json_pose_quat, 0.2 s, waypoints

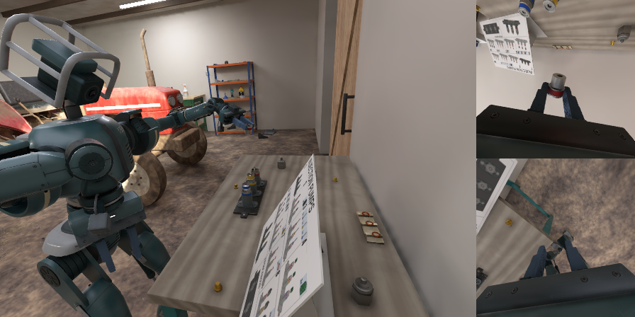R 363 -268 173, 1 0 -100, -57 -82 -1, 37. L 477 349 284, 80 -47 -37, 51 86 -1, 29. Base. Camera 702 -541 495, -28 89 -35, 96 27 -9
{"right": {"position": [0.363, -0.268, 0.173], "rotation": [0.002, -0.954, 0.301, -0.004], "gripper": 0.037}, "left": {"position": [0.477, 0.349, 0.284], "rotation": [0.539, 0.214, 0.801, -0.152], "gripper": 0.029}, "base": [0.000, 0.000, 0.000]}

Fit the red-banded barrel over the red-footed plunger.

{"right": {"rotation": [0.007, -0.954, 0.301, -0.005]}, "left": {"position": [0.479, 0.362, 0.255], "rotation": [0.570, 0.248, 0.760, -0.191], "gripper": 0.024}, "base": [0.000, 0.001, -0.001]}
